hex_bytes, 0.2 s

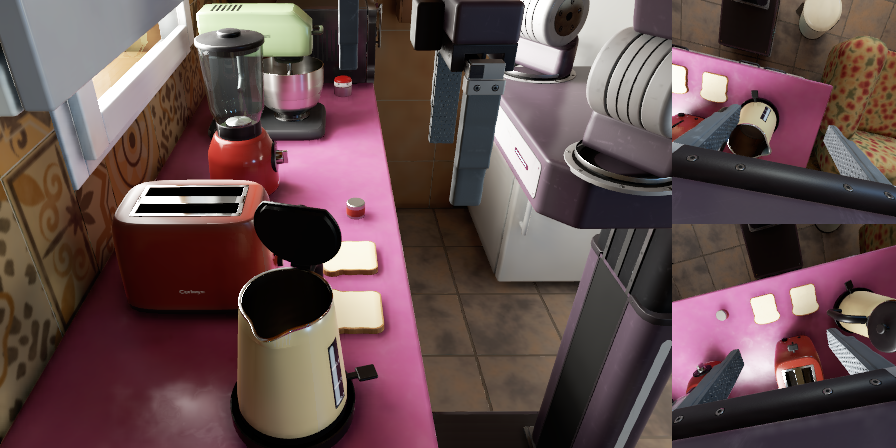R 16 215 794, 0 100 0, 0 0 -100, 110. L 106 218 443, 0 100 0, 0 0 -100, 110. Camera 660, 0 55 84, 100 0 0

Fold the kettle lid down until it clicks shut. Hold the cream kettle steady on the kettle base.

7FE8077FB8008008001C87FF8077FE800800800000
